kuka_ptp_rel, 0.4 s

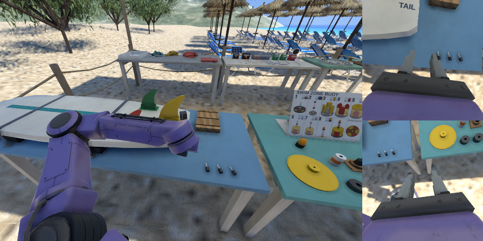R joints 132 99 89 132 73 103 -19, 401 -324 295, 58 27 -77, 42 -91 0, 45. L joints 111 62 86 136 34 115 51, 456 211 183, 55 18 -81, 29 -96 -1, 40. Torso joints 595. Base. Head 30 36. Camera 125 44 587, 69 41 -59, 51 -86 0

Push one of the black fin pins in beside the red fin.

R: PTP_REL {A1 0.04, A2 -0.10, A3 0.07, A4 0.00, A5 0.00, A6 0.08, A7 0.06}
L: PTP_REL {A1 -4.86, A2 -19.28, A3 -5.64, A4 -8.65, A5 -9.12, A6 4.24, A7 15.27}
